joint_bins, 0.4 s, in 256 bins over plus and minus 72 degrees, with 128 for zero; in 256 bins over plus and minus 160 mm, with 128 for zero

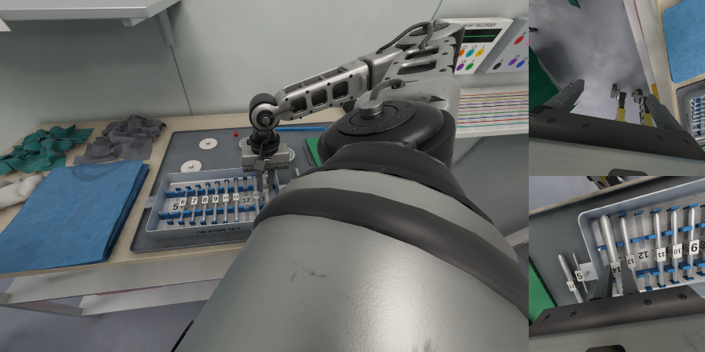R joints 62 100 -83 134 -93 72 -93, 239 -351 64, -8 11 -99, 80 59 0, 16. L joints 105 46 -90 85 -80 101 -140, 492 254 256, 0 0 -100, 0 -100 0, 110. Torso joints 414. Base. Head -60 48. Camera 79 -68 466, 34 -58 -74, -87 -50 0

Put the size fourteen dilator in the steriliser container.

125 124 126 125 125 128 130 32 128 128 128 128 128 128 128 255 128 128 128 128 128 128
